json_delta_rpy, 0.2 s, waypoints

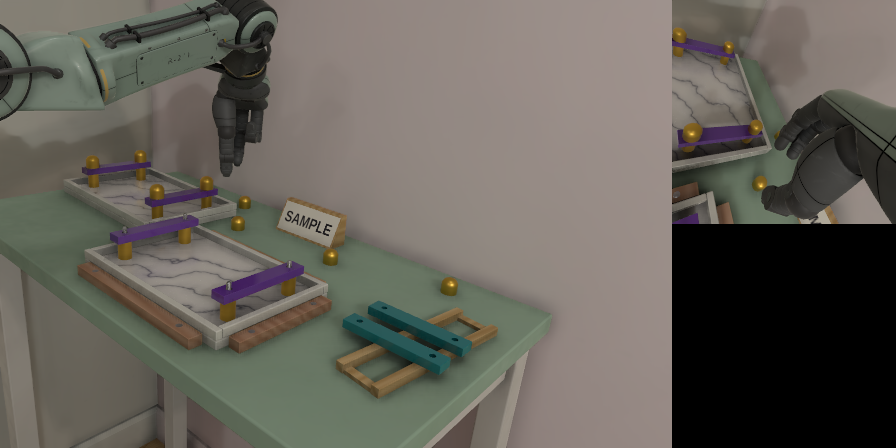R 714 116 995, -1 5 -100, 67 74 3, 47, tips 19 22 149, 31 88 150, 8 88 150, -14 48 80. Camera 153 -648 1228, 70 63 -33, 69 -72 9

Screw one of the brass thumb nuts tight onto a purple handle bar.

{"arm": {"position": {"x": 19.4, "y": 4.3, "z": 2.9}, "rotation": {"roll": -0.3, "pitch": -0.9, "yaw": -6.0}, "grip": 0.41, "thumb": {"thumb_x": 0.0, "thumb_y": 1.0, "thumb_z": 0.0}, "index": {"index_x": 0.0, "index_y": -1.0, "index_z": 0.0}, "middle": {"middle_x": 0.0, "middle_y": -0.3, "middle_z": 0.0}, "ring": {"ring_x": 0.0, "ring_y": 0.1, "ring_z": -0.7}}}
